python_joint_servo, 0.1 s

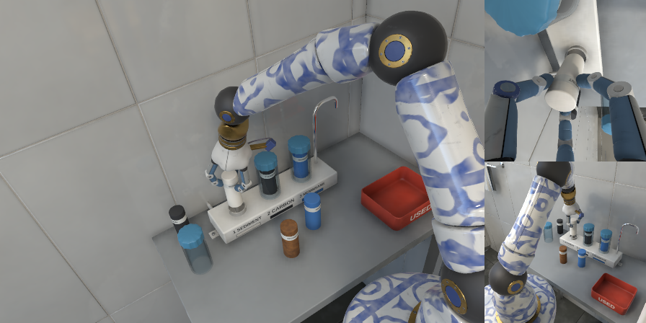R joints 15 33 41 97 -33 44 -94, 590 137 156, 28 6 -96, -66 74 -15, 35, tips 0 -26 146, 21 12 146, -22 13 146. Torso joints 522. Base. Camera -49 367 756, 72 -30 -63, -50 -85 -15
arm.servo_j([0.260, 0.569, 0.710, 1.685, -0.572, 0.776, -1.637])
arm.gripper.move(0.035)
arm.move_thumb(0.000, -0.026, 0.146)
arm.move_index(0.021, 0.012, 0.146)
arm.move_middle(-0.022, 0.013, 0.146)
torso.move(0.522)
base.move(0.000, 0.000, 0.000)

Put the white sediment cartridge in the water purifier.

arm.servo_j([0.253, 0.576, 0.701, 1.691, -0.581, 0.765, -1.629])
arm.gripper.move(0.019)
arm.move_thumb(0.000, -0.015, 0.142)
arm.move_index(0.006, 0.003, 0.139)
arm.move_middle(-0.008, 0.005, 0.140)
